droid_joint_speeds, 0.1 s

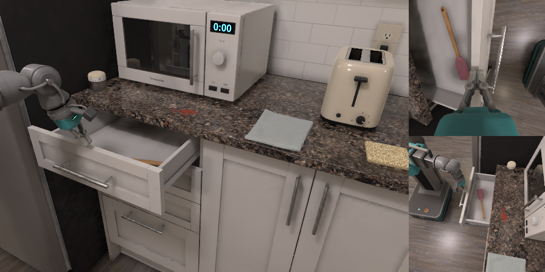R joints -78 47 43 -7 -70 76, 202 620 902, 19 32 -93, 9 -95 -30, 0. Torso joints 584. Camera 785 131 1318, -37 79 -49, 89 45 3

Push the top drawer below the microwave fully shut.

[0.11, -0.087, -0.087, 0.29, 0.12, 0.05, 1.00, 0.008]
